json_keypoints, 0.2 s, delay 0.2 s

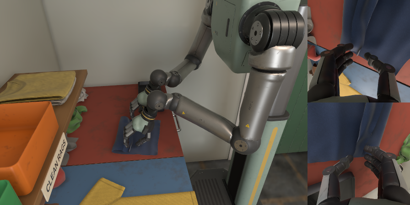R 473 -92 842, 46 -3 -89, 89 11 45, 27, tips 0 -23 145, 23 21 147, 0 21 147, -23 21 147. L 495 101 846, 45 -3 -89, -89 -7 -45, 27, tips 0 23 145, 23 -22 146, 0 -22 147, -23 -22 147. Base. Camera 444 830 1511, -5 -84 -54, -100 7 -3
{"right": {"points": [417.9, -88.4, 949.2, 451.9, -94.7, 832.0, 493.3, -89.6, 853.0], "thumb": [0.0, -23.0, 145.2], "index": [23.0, 21.4, 147.0], "middle": [0.0, 21.4, 146.9], "ring": [-23.0, 21.4, 146.8]}, "left": {"points": [441.1, 104.6, 953.0, 474.4, 99.0, 835.5, 516.5, 102.4, 856.8], "thumb": [0.0, 23.2, 145.0], "index": [23.0, -21.9, 146.4], "middle": [0.0, -21.7, 146.7], "ring": [-23.0, -22.0, 146.7]}, "base": [0.0, 0.0, 0.000]}

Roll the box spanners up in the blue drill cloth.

{"right": {"points": [415.3, -91.7, 972.7, 439.8, -96.5, 852.6, 485.9, -87.2, 872.5], "thumb": [0.0, -25.3, 145.2], "index": [23.0, 23.7, 147.1], "middle": [0.0, 23.7, 146.9], "ring": [-23.0, 23.7, 146.8]}, "left": {"points": [437.7, 105.9, 974.8, 460.6, 107.2, 854.2, 508.1, 103.3, 874.3], "thumb": [0.0, 24.8, 144.9], "index": [23.0, -23.5, 146.4], "middle": [0.0, -23.5, 146.7], "ring": [-23.0, -23.6, 146.7]}, "base": [0.1, 0.0, 0.000]}
